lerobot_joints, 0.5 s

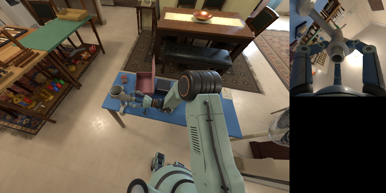R joints -29 57 108 106 84 170, 306 469 916, -20 98 0, -29 -6 95, 50, tips 0 -34 146, 29 15 146, -29 16 146. Torso joints 275. Base. Camera 35 238 1509, 47 22 -85, 41 -91 0
{"j1.pos": -28.8, "j2.pos": 56.7, "j3.pos": 107.7, "j4.pos": 106.3, "j5.pos": 83.9, "j6.pos": 169.9, "grip.pos": 35, "thumb_x.pos": 0.0, "thumb_y.pos": -33.6, "thumb_z.pos": 145.6, "index_x.pos": 28.7, "index_y.pos": 15.4, "index_z.pos": 145.8, "middle_x.pos": -28.7, "middle_y.pos": 15.6, "middle_z.pos": 145.9, "t1.pos": 274.6, "forward.pos": 0.0, "left.pos": 0.0, "turn_left.pos": 0.0}

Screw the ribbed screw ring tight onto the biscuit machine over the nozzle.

{"j1.pos": -28.9, "j2.pos": 56.7, "j3.pos": 107.4, "j4.pos": 106.2, "j5.pos": 83.7, "j6.pos": 131.5, "grip.pos": 43, "thumb_x.pos": 0.0, "thumb_y.pos": -38.9, "thumb_z.pos": 145.7, "index_x.pos": 33.1, "index_y.pos": 17.8, "index_z.pos": 146.0, "middle_x.pos": -33.1, "middle_y.pos": 19.0, "middle_z.pos": 146.1, "t1.pos": 274.6, "forward.pos": 0.0, "left.pos": 0.0, "turn_left.pos": 0.0}
